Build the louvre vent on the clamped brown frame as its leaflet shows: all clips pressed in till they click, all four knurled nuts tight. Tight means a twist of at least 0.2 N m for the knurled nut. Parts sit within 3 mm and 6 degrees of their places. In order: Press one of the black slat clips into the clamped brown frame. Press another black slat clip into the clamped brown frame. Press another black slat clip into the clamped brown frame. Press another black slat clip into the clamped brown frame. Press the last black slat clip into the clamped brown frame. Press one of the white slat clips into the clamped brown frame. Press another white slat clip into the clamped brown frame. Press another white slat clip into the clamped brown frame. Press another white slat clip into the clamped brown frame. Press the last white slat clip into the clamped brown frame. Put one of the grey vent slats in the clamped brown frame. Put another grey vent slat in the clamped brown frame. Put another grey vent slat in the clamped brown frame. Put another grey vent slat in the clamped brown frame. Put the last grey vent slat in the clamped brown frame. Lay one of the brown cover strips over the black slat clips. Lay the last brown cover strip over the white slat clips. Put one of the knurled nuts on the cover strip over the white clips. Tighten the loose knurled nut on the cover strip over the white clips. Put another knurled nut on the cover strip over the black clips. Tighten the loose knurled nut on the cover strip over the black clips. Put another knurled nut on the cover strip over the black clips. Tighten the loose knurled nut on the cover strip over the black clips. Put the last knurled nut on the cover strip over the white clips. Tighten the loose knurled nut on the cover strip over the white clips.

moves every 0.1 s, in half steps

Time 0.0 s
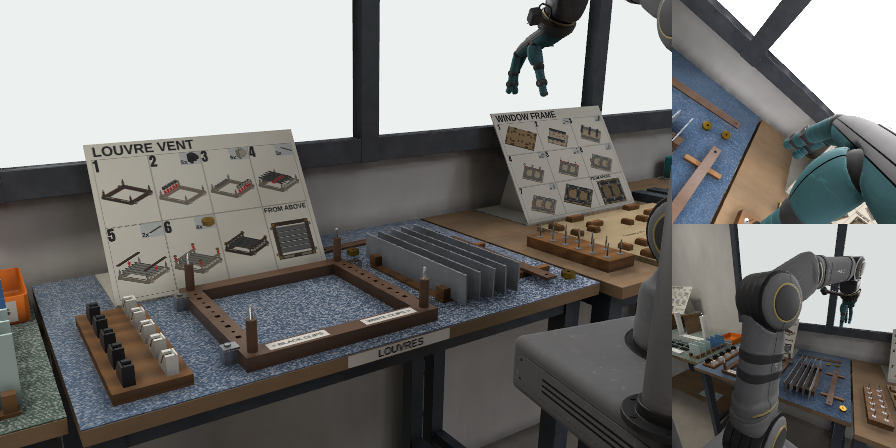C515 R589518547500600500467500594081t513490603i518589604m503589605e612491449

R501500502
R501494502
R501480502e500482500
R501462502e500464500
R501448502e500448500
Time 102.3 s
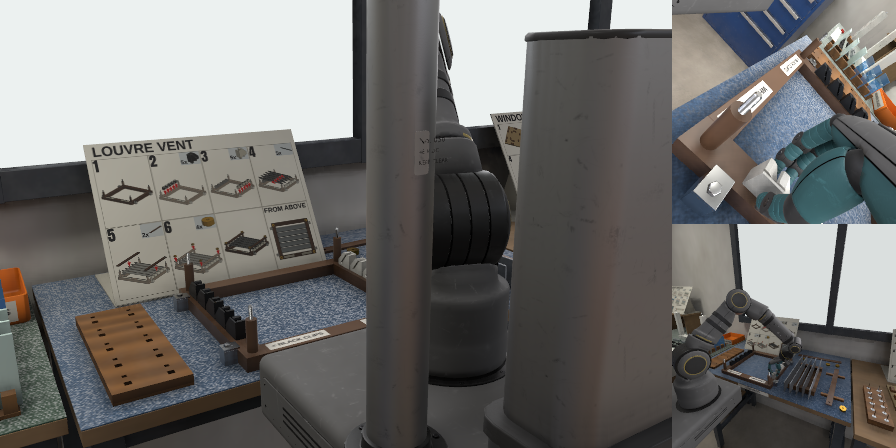C515 R528596501499600500413499450017t513524604i519554605m504554605e527499461

hold
Ri499504500
hold
R500498500
R500490500
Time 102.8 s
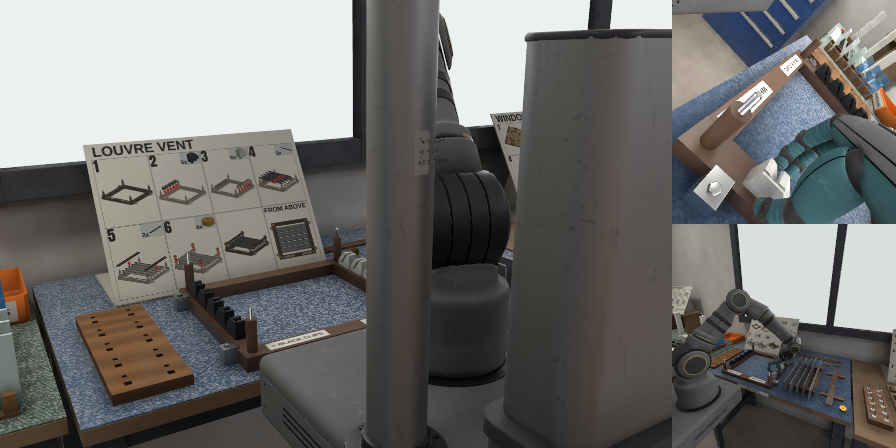C515 R528596501499600500413499450026t513520604i518559605m504559605e527499461

R500476500
R500452500501498497500e493482478
R498430501501496497500
R498414501
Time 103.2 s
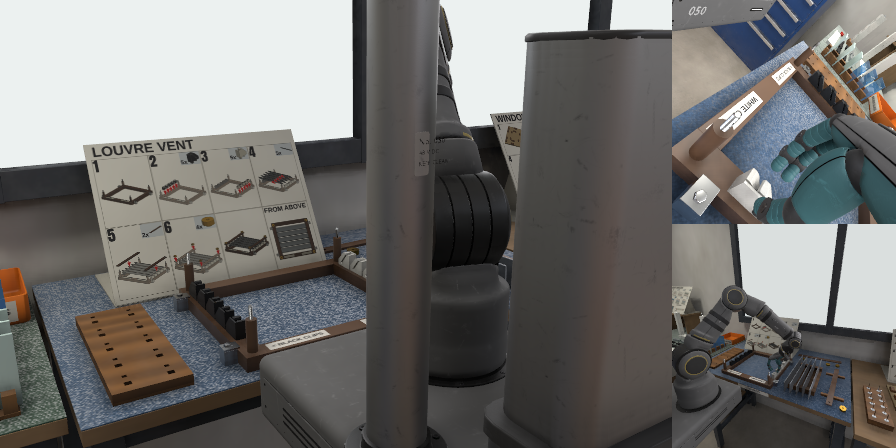C515 R527588501500600500414500449026t513520604i518559605m504559605e526496458

R501410502
R501426502
R500446500
R500470500
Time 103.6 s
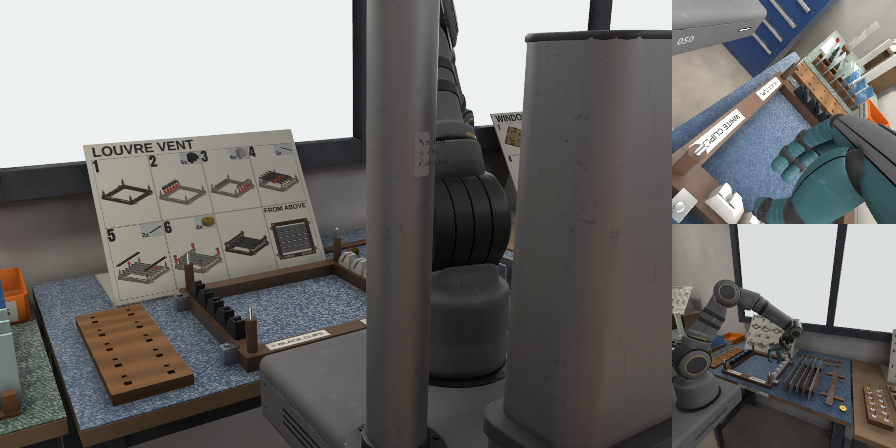C515 R528576501500600500414500448026t513520604i518559605m504559605e526492453

hold
hold
hold
hold
B500497500
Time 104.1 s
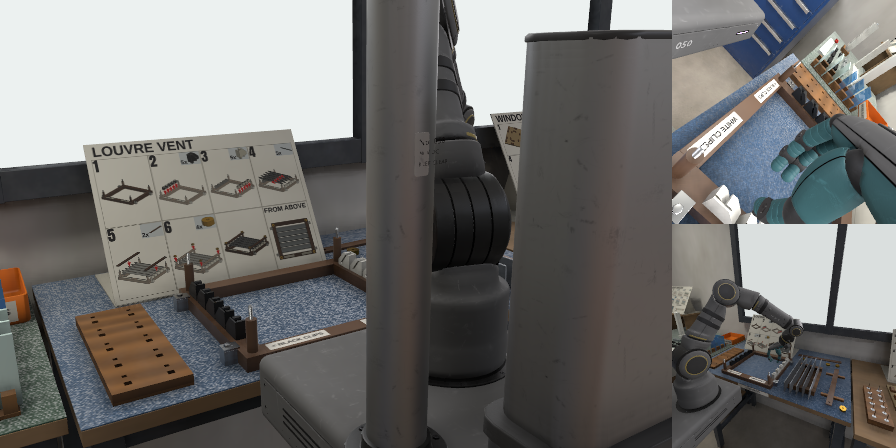C515 R528575501500600500414500448026t513520604i518559605m504559605e527491452

B501488500
B502475500
B504462500
B505451500
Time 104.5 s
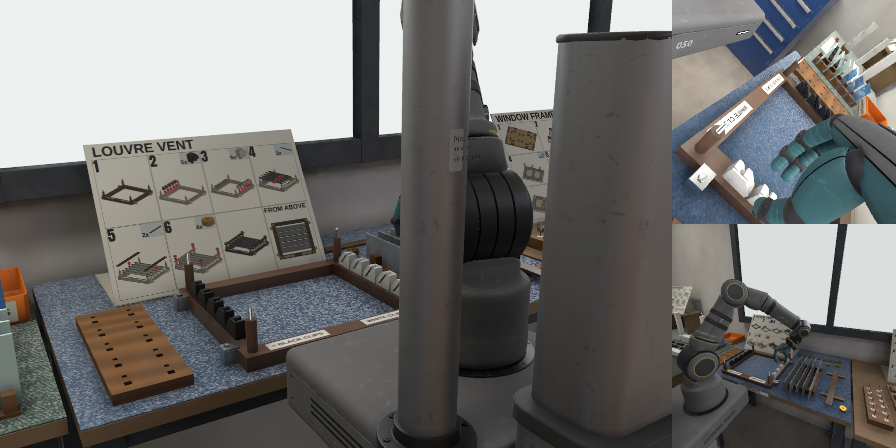C515 R537575508500600500414500448026t513520604i518559605m504559605e534491457

B505443500
B505437500
B506435500
B506436500
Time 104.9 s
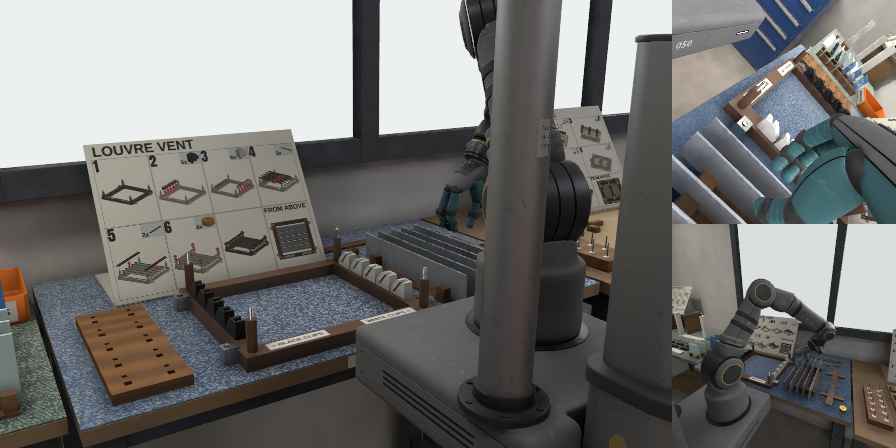C515 R559575523500600500414500448026t513520604i518559605m504559605e555491472

B506440500
B505447501
B504457501
B502468500
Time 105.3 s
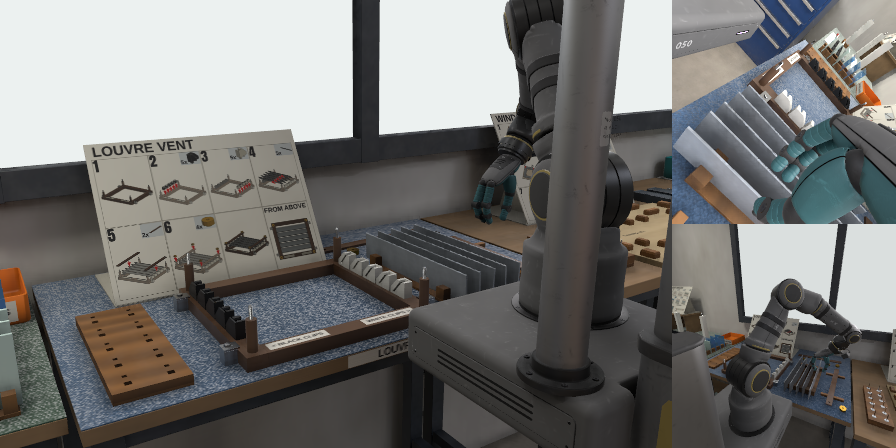C515 R576575536500600500414500448026t513520604i518559605m504559605e573491486

R496498498 B501482500
hold
hold
hold
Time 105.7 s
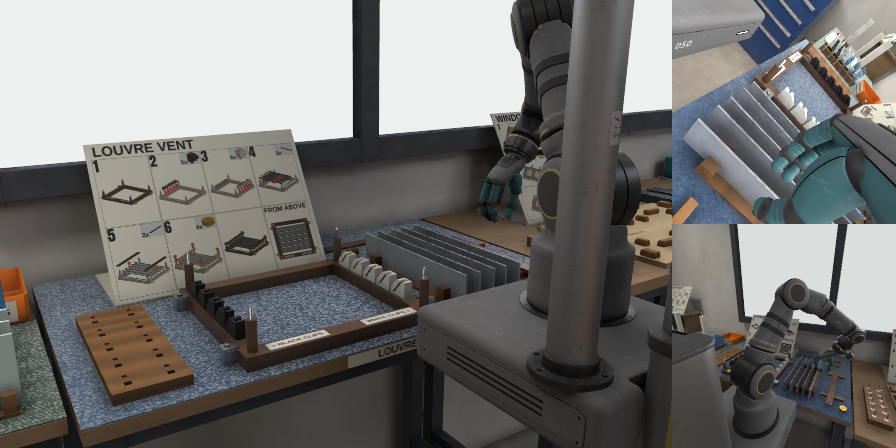C515 R577575537500600500414500448026t513520604i518559605m504559605e577491488

hold
hold
Rt499497501i500504501m500502500
Rt499488502i501513502m500509502
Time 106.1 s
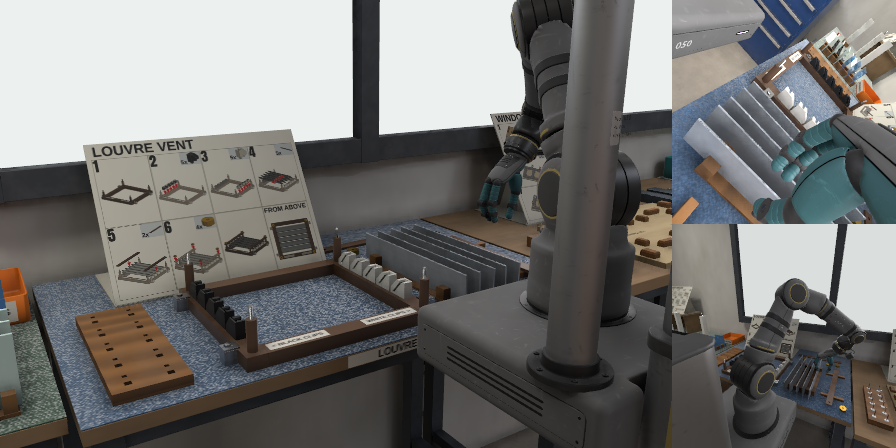C515 R577575537500600500414500448030t513518605i518561606m504560605e577491488

Rt499478501i502523501m501519502
Rt500475498i502524498m501525500
Rt501480497m502521498
Ri501508498m501513498
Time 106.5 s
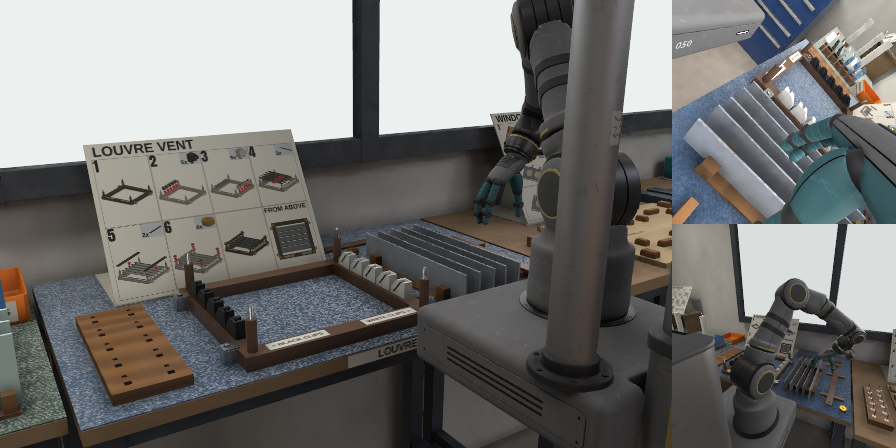C515 R577575537500600500414500448081t513492604i520587605m505586606e577491488

Rt500495499
hold
hold
R489500498t500507501i500498500m500498500
R475498495t500512501i500493501m500492500
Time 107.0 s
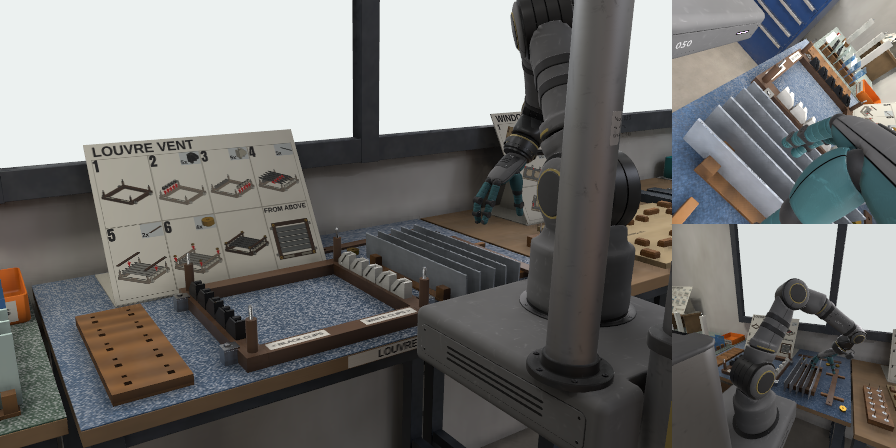C515 R577575537500600500414500448081t513491604i520588605m505589605e577491488

R448498492t500512501i500488501m500488500
R422498488t500512500i500487500m500488500
R389500483t500512500i500489500m500488500
R367502479t500512500i500489500m500488500
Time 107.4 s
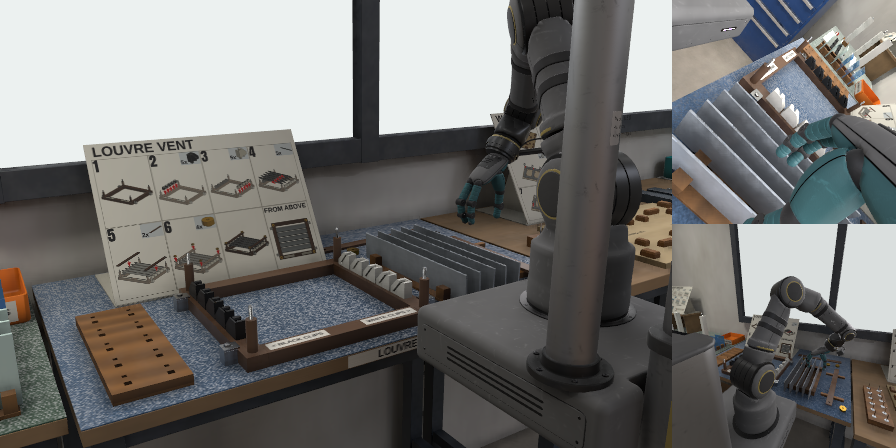C515 R566575535500600500414500448055t513507605i520573605m505575605e574490485

R355510475t500514500i500488500m500488500
R357520474t500512500i500488500m500488500
R373532477t500510500i500488500m500488500
R396538481i500494500m500491500
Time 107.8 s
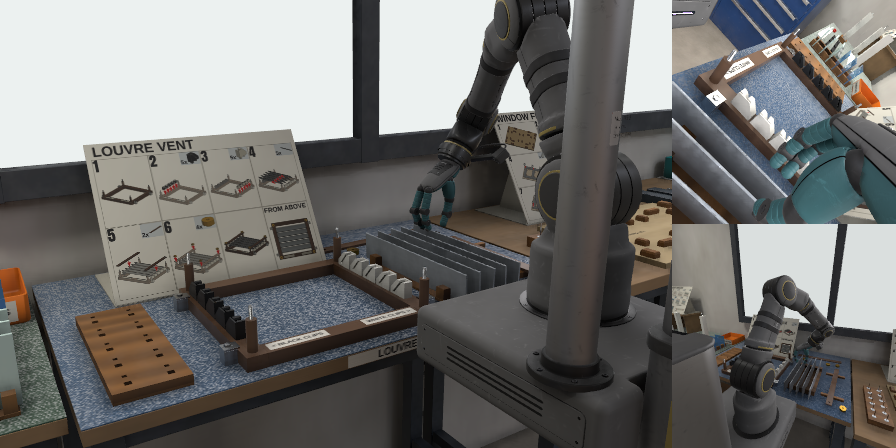C515 R543578531500600500414500448026t513521605i520559606m505560605e569489482

R432538488t501507498i499495499m500496499
R465534495t500501500i500497500m500498500
R487522499t500501500i500498500m500498500
R497512499t501512496i499493498m500493497
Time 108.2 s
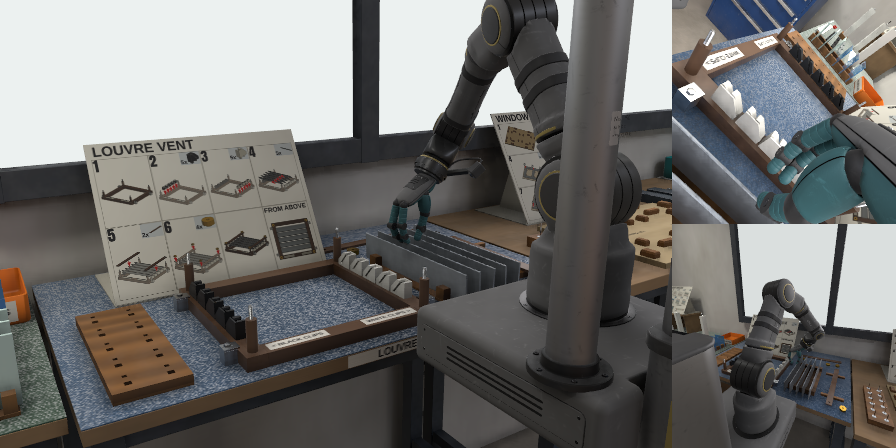C515 R534584530500600500414500448017t513525604i520554605m505555605e566491484

Rt500501500i500498500m500498500
Rt500504499i500497500m500498500
Rt501510496i499494498m500495498
Rt500499501i500499500m500500501
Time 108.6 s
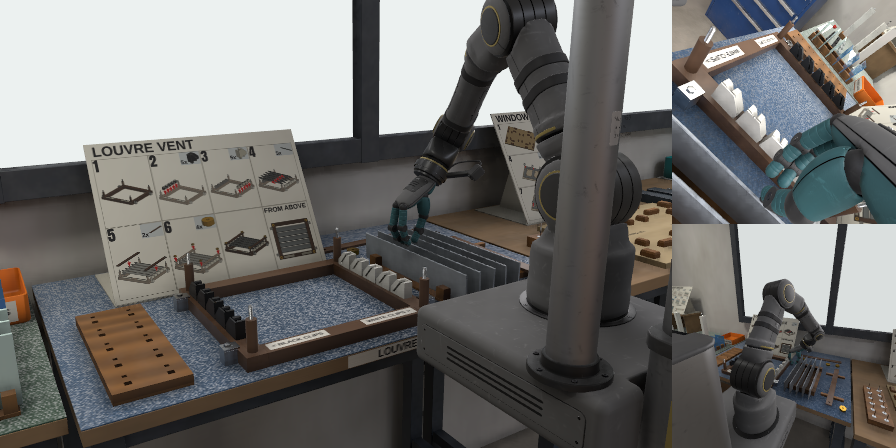C515 R534584529500600500414500448004t513533602i519549604m505550604e566491484

R501506502t499494502i501503501
R502516503
R502530503
R502538506m500501500e483518518
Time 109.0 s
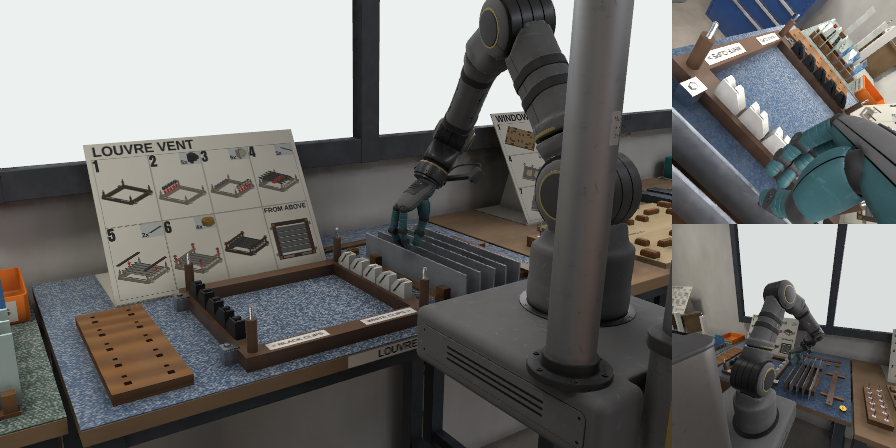C515 R534586530500600500414500448011t513528604i520551605m505551605e565492485

R501540504i500501500
R502536503
R504528502t500504500i500495500m500495500
R503516501
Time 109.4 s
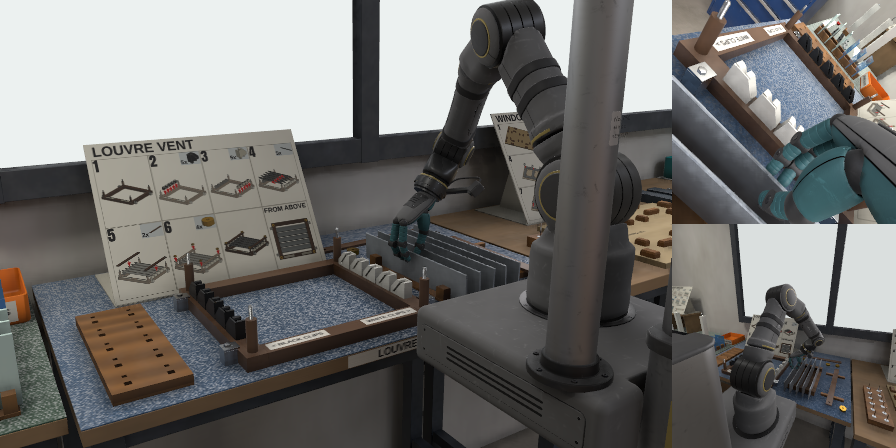C515 R535592530500600500414500448011t512528604i520551605m505551605e563495488

Rt500504500i500494500m500495500
Rt500504500i500494500m500495500
Rt500504500i500495500m500495500
Rt501500500i499497500m500499500
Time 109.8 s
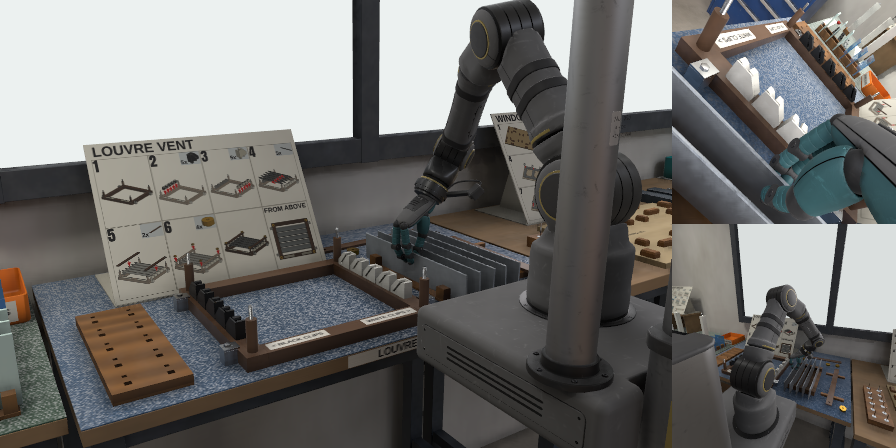C515 R535593530500600500414500448001t513531605i521545606m505545606e563495488

R500494500t501504498i499497498m500499498
R501482502t501509496i498496497m499497497
R501464502t501513495i498495497m499495497
R501444502t501511496
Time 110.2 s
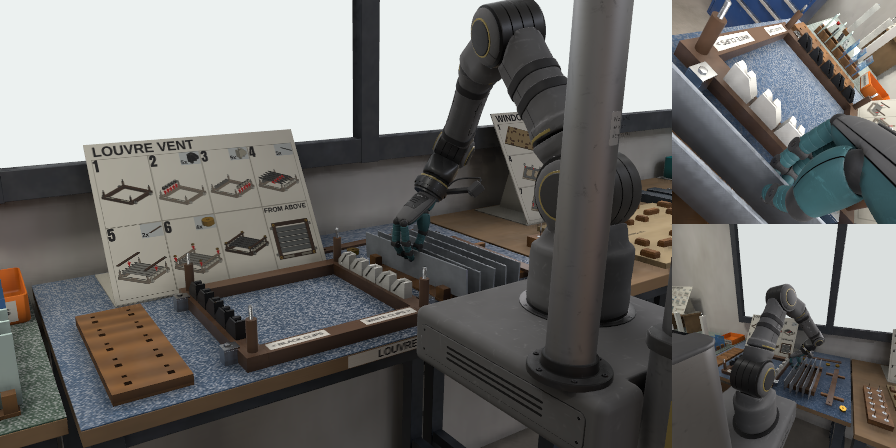C515 R535591530500600500414500448000t513533604i520544605m505544604e563494487

R500420500
R500396500
R489390495503492498500
R471406489511478498500
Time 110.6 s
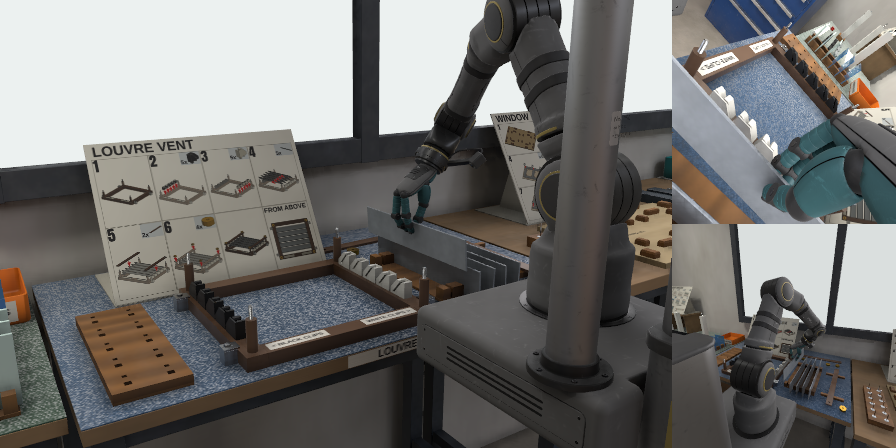C515 R534576530500600501415500448000t512533604i519544605m505544604e567489481

R448436480518462495500
R430466472524448493500
R420486467529438493500
R414496466530434491500
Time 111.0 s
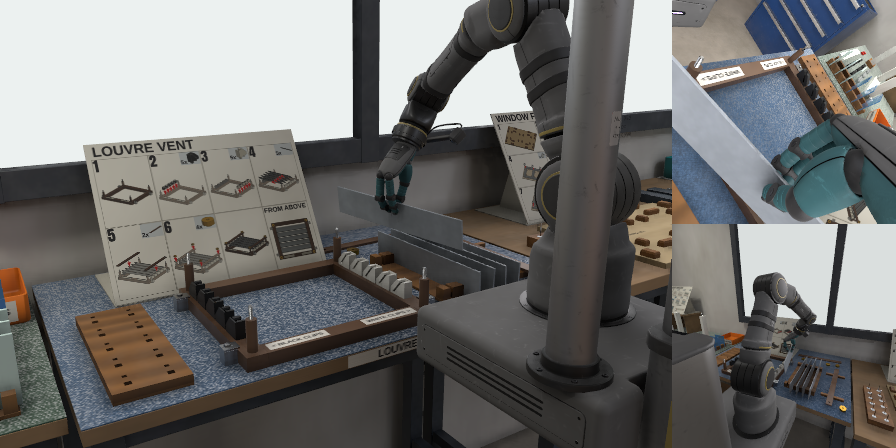C515 R525568527502599513431511428000t513533604i519544605m505544604e566487475

R413500465532432493500
R413502465532432493500
R413502465532432493500
R413502465533432492500t500509497
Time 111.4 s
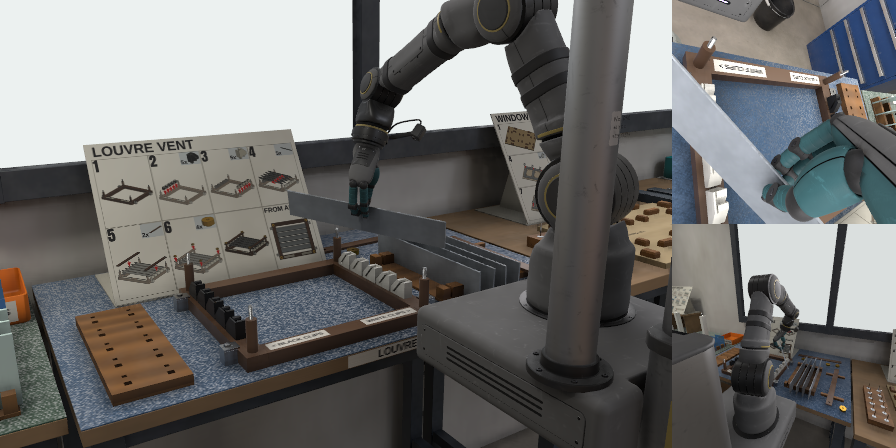C515 R512569522498596529459525412000t513533604i519544605m505544604e561487473

R413502465533432492500
R413502465534432494500
R416502465532432493500e457512479
R417502467532432493500e457514479
